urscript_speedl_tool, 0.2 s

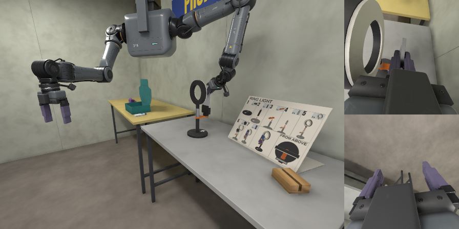R -495 174 639, 0 100 0, -96 0 27, 94. L 231 131 1045, -36 57 73, 90 0 44, 12. Base. Camera 417, -1 25 97, 100 3 0

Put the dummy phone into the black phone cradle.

speedl(in_tool([0.000, 0.000, 0.000, 0.00, 0.00, 0.00]), a=5) # right
rq_move(0) # right
speedl(in_tool([-0.020, 0.001, 0.013, 0.00, 0.00, 0.00]), a=5) # left
rq_move(254) # left
set_base([0.000, 0.000, 0.00])
